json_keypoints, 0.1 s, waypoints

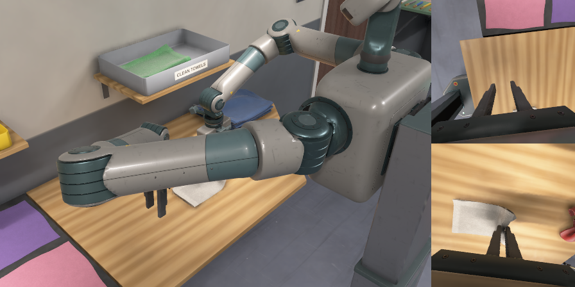R 565 -24 87, 0 -7 -100, 0 -100 7, 12. L 472 337 152, 7 0 -100, 100 0 7, 42. Base. Camera -296 901 1015, 57 -61 -56, -73 -68 0
{"right": {"points": [564.8, -15.1, 206.3, 564.8, -8.0, 85.5, 564.9, -39.4, 87.8]}, "left": {"points": [464.1, 336.8, 271.5, 503.4, 337.3, 153.9, 441.5, 337.1, 149.6]}, "base": [0.0, 0.0, 0.000]}

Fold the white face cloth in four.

{"right": {"points": [564.1, 2.0, 216.6, 564.0, 12.7, 96.1, 564.1, -17.2, 97.2]}, "left": {"points": [463.5, 336.4, 270.5, 502.8, 336.8, 153.0, 440.9, 336.7, 148.7]}, "base": [-0.6, 0.1, 0.000]}
